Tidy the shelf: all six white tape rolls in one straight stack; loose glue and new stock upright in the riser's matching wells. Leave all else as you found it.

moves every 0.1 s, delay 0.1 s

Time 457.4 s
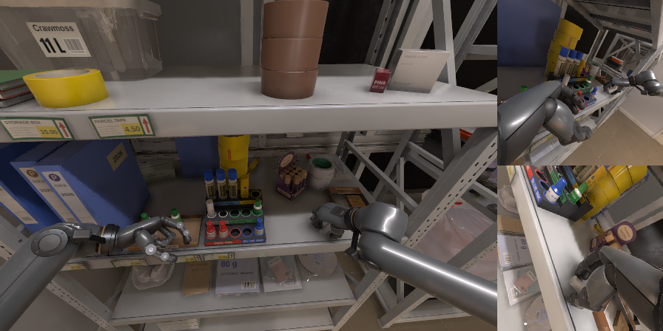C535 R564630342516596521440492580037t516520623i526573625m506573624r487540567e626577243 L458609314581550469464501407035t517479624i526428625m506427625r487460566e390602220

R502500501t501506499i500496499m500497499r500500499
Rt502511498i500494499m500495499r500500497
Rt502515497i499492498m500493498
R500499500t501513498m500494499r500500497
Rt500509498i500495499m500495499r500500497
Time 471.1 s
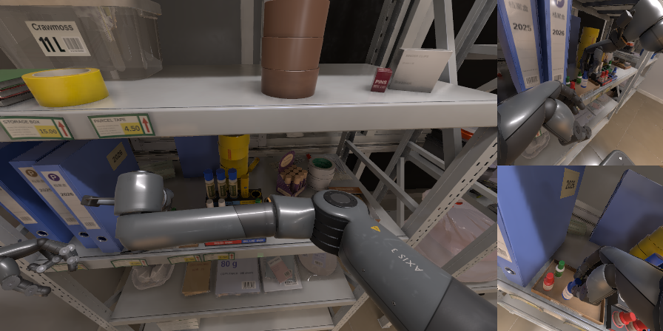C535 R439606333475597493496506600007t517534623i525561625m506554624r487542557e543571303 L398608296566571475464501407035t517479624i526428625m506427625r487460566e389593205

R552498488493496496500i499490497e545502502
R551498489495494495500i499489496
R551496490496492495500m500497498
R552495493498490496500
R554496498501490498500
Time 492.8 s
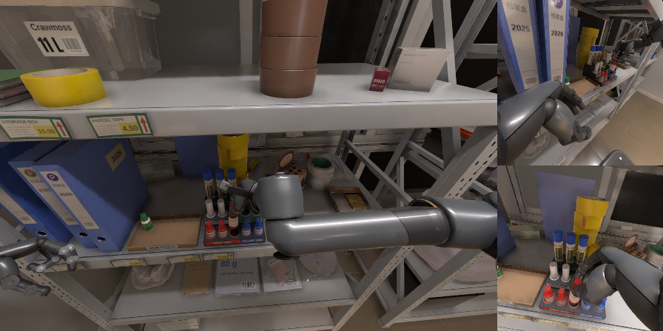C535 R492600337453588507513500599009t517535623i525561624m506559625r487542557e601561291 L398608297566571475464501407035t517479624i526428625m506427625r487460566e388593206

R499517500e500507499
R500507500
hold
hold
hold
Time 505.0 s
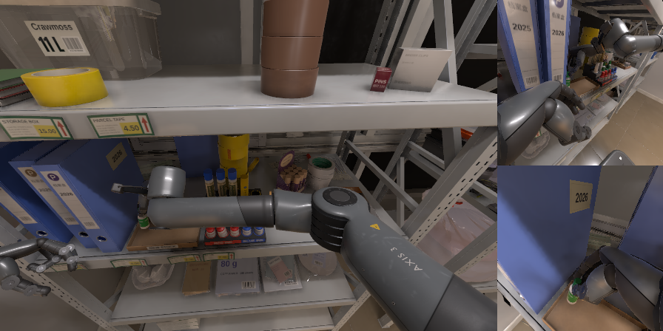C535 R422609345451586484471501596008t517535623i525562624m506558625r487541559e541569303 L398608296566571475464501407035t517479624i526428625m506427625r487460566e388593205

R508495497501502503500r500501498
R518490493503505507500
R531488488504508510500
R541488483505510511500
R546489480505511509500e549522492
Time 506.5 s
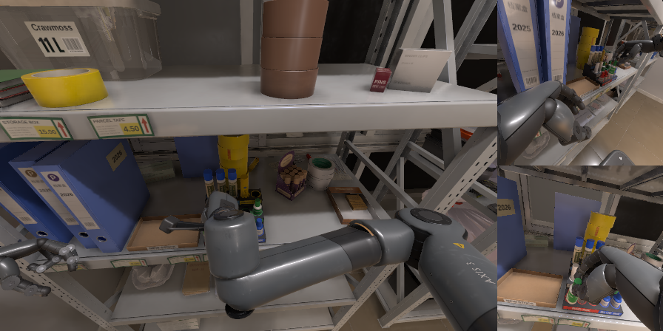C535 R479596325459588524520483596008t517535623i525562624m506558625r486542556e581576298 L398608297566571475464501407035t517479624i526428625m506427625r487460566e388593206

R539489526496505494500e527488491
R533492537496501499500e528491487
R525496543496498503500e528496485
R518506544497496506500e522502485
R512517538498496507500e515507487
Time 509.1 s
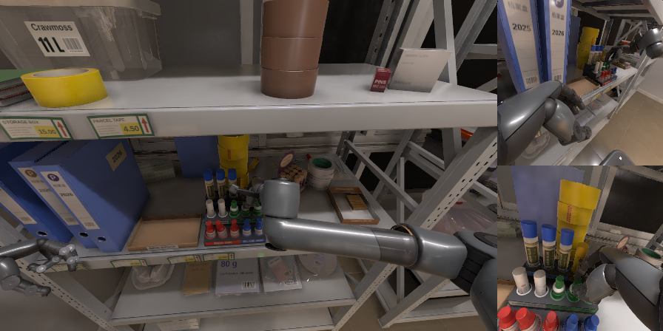C535 R501608351461590517522491597008t517535623i525562624m506558625r486542556e599579287 L398608296566571475464501407035t517479624i526428625m506427625r487460566e388593205

Rt500499500i500501500m500501500
Rt500499500i500501500m500502500
Rt500498500i500502500m500502500
Rt500498500i500502500m500503500
Rt500497500i500504500m500504500
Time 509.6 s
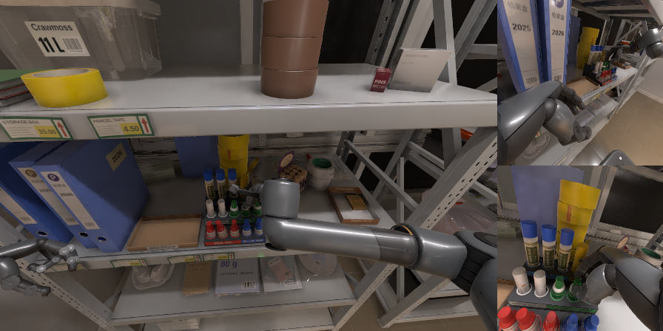C535 R501608351461590517522491597012t517533624i525564625m506560625r486542556e599579287 L398608296566571475464501407035t517479624i526428625m506427625r487460566e388593205

Rt500497500i500502500m500505500r500499503
Rt500497500i500499500r500499505
Rr500499505
Ri500499500r500499506
R500497500r500499505
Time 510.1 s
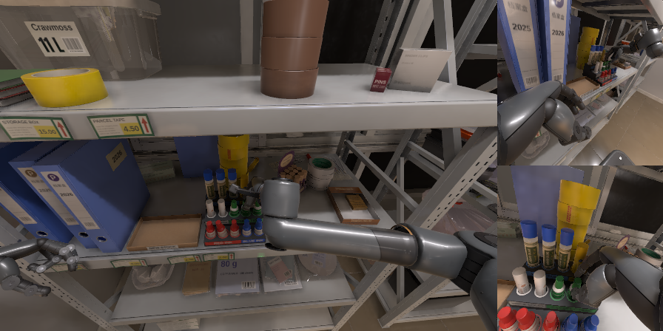C535 R501608351461590517522491597020t517529624i525565625m506565625r487541561e599579287 L398608296566571475464501407035t517479624i526428625m506427625r487460566e388593205

R500494500t500497500i500503500m500502500
R500490500t500492500i501508500m500508500r500500502
R500487498t500487500i501513500m500513500
R497486490500502501500t500483500i502516500m500516500r500500501e499494503
R493486481499505502500t500487500i501512500m500512500e495496505
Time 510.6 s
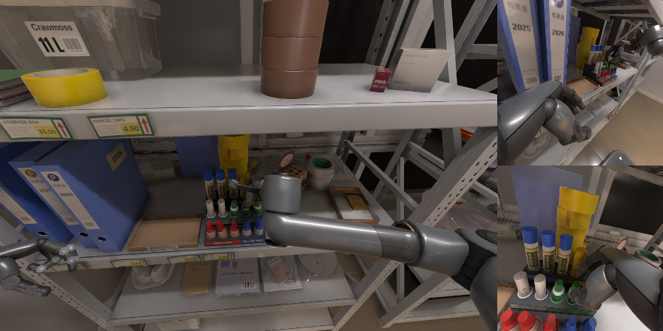C535 R501604350461590517522491597035t517522624i526573625m506573625r487540566e599578288 L398608296566571475464501407035t517479624i526428625m506427625r487460566e388593205

R488489476499506502500
R484493476499505502500
R480497475499505502500
R477501476499506503500
R474506477498506504500e473510511
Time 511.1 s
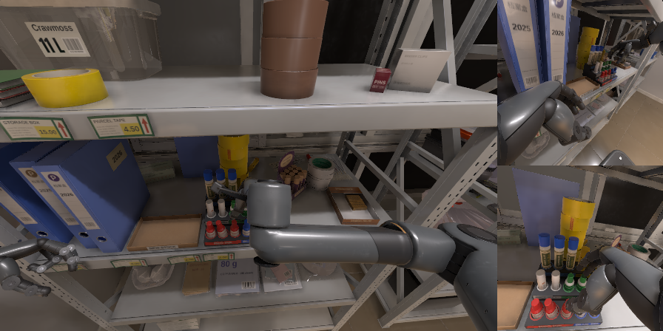C535 R494599339459589520532494595059t517509624i527584625m506585625r487540566e593579292 L398608297566571475464501407035t517479624i526428625m506427625r487460566e388593206

R474510479498506504500e472509510
R475513480498506503500
R477515481498506503500
R481517482499505502500
R485518484499505502500
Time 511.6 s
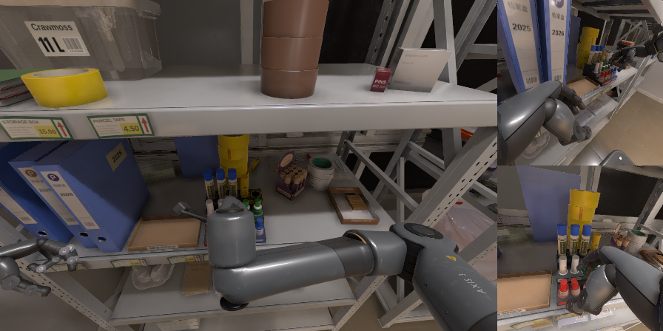C535 R480605328456587522543499590059t517509624i527584625m506585625r487540566e578586296 L398608296566571475464501407035t517479624i526428625m506427625r487460566e388593205

R491517490
R497516497
R500514500
R501512500
R501509500e503500499
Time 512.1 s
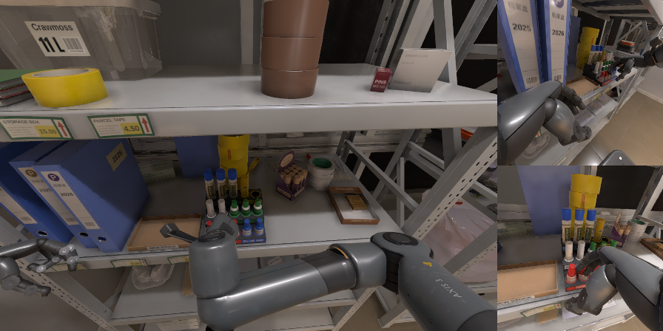C535 R476613323455586523547501588059t517509624i527584625m506585625r487540566e573591295 L398608296566571475464501407035t517479624i526428625m506427625r487460566e388593205

R501507500e503499500
R502504501
R504501503
R505499504
R505500503
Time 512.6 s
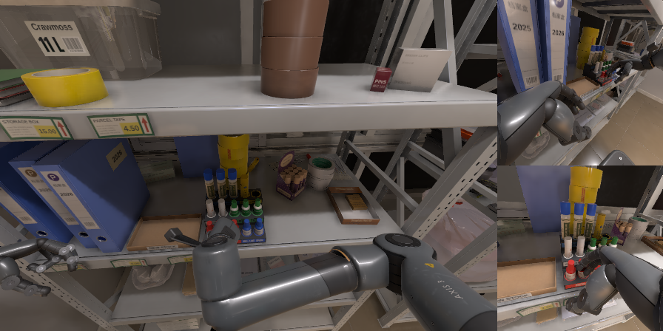C535 R477617324455586523547501588059t517509624i527584625m506585625r487540566e575591294 L398608296566571475464501407035t517479624i526428625m506427625r487460566e389593205

R506500502
R505499500
R503499499
hold
R501496500
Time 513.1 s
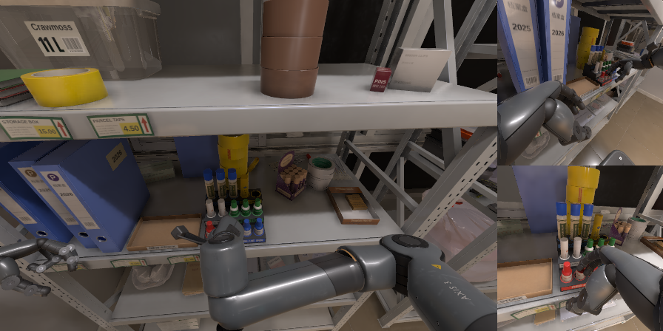C535 R479616325455586523547501588059t517509624i527584625m506585625r487540566e577591294 L398608296566571475464501407035t517479624i526428625m506427625r487460566e388593205

R500492500
R500489500
R500487500
R500487500
R500489500e499494503
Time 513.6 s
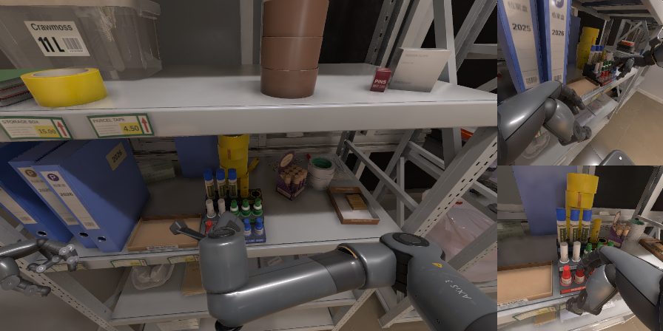C535 R479612325455586523547501588059t517509624i527584625m506585625r487540566e577590294 L398608296566571475464501407035t517479624i526428625m506427625r487460566e388593205

R500493500e500495503
R501496500
R501498500
R500499500
hold
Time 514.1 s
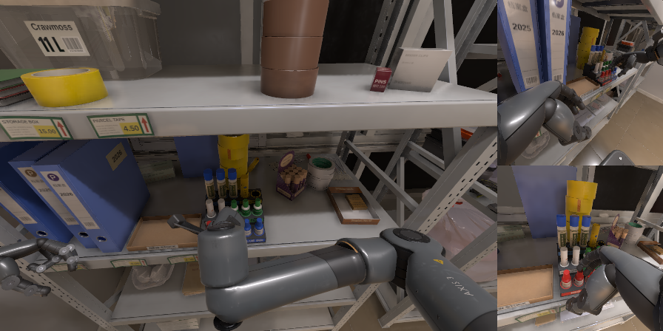C535 R479608325455587523547501588059t517509624i527584625m506585625r487540566e576588295 L398608296566571475464501407035t517479624i526428625m506427625r487460566e388593205

hold
R504496501499495497500t500505500i500497500m500497500
R511492503498490494500t500507500i500495500m500495500
R523486507497487492500m500495500
R534481510495485491500t500504500i500495500m500495500
R543480513494484491500t500501500i500499500m500499500e544474487
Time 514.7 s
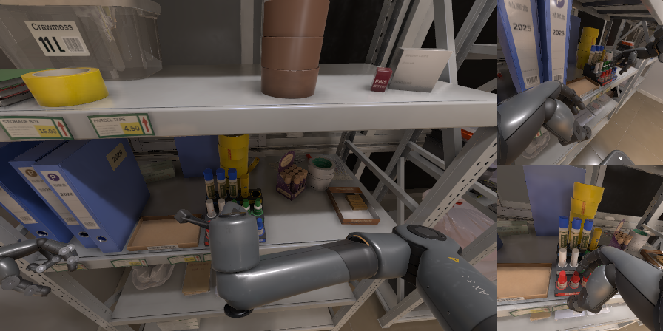C535 R484605326460590515535500593049t517515624i527580625m506580625r487540566e583584295 L398608296566571475464501407035t517479624i526428625m506427625r487460566e389593205

R547484515494484492500t500506499i500497500m500497499r500500499e548475480
R549493516494483494500t500499500i500499500m500499500r500500501e549480471
R549502517494482496500t500505499i500496499m500496499r500500499
R549508518496482497500t500499500i500499500m500499500r500500501
R548512518499482497500t500504500i500498500m500498500r500500499
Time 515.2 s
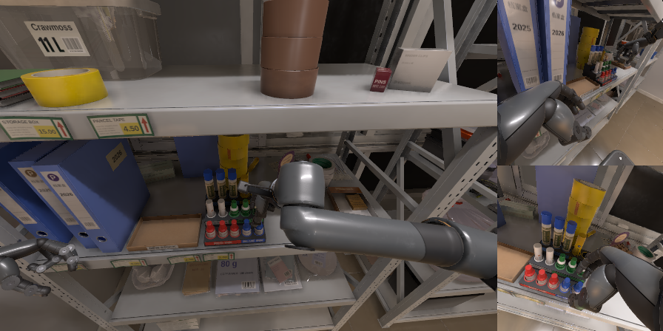C535 R509600333470595494505508600042t517518623i526577624m506577625r487540567e607573282 L398608296566571475464501407035t517479624i526428625m506427625r487460566e388593205

R545513516502482495500t500498500i500500501m500501500r500500501
R542511513504482494500
R539508510505483493500t500498500
R537505509507485492500
R533503506508485491500
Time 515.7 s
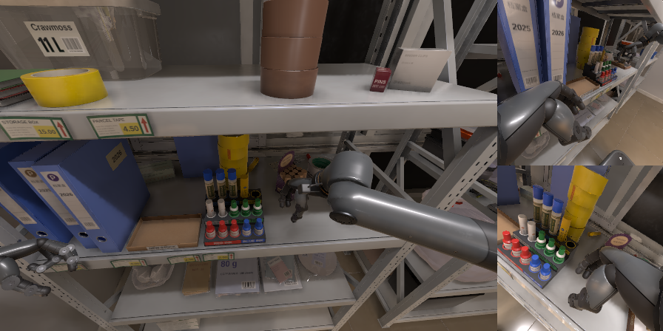C535 R534605340482598489473506596042t517518623i526576625m506576624r487540567e621566266 L398608296566571475464501407035t517479624i526428625m506427625r487460566e388593205

R530501505508485490500
R526500504508486490500
R522500503508486491500
R515500501506488492500
R508499501503490494500
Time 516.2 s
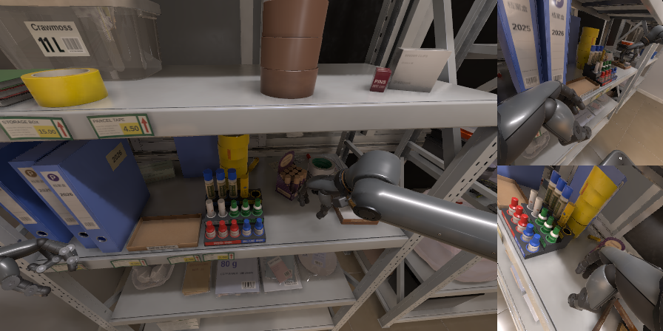C535 R550606343501600501448499585042t517518623i526576625m506576624r487540567e625559257 L398608296566571475464501407035t517479624i526428625m506427625r487460566e388593205

R503499500501494496500
hold
R500500500
R500500500500500500500
hold
hold
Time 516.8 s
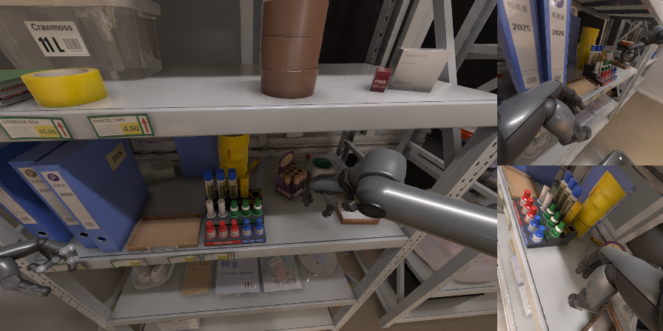C535 R552606344507600505440500580042t517518623i526576625m506576624r487540567e625558256 L398608296566571475464501407035t517479624i526428625m506427625r487460566e388593205

B503500505
B512500519
B522501537
R498501504 L498502503 B529501546
B530501542
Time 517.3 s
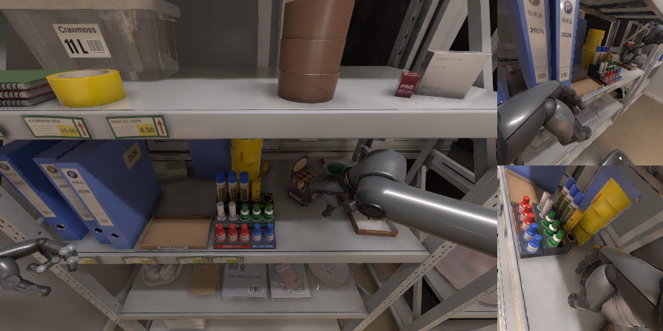C535 R552606344506600505440500580042t517518623i526576625m506576624r487540567e626558253 L398608297566571475464501407035t517479624i526428625m506427625r487460566e388593208

R499501503 B525500531
B514500516
R502498494 L502497496
hold
hold
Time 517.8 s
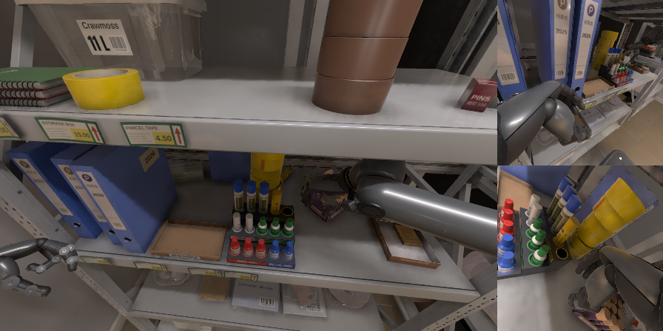C535 R552606344507600504440501580042t517518623i526576625m506576624r487540567e625558257 L398608296566571475464501407035t517479624i526428625m506427625r487460566e388593205

hold
hold
hold
hold
hold
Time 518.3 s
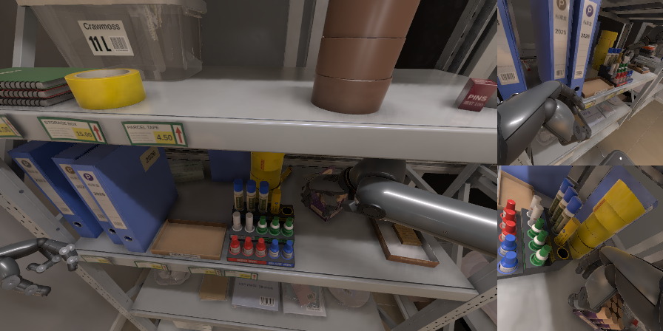C535 R552606343507600505440500580042t517518623i526576625m506576624r487540567e626558256 L398608296566571475464501407035t517479624i526428625m506427625r487460566e389593205

hold
R499499502 L501501500500501500500
R496493514504499501500 L509503498499506499500
R493485526507499502500 L520506493497511498500
R491481536508501502500 L533510488494513496500
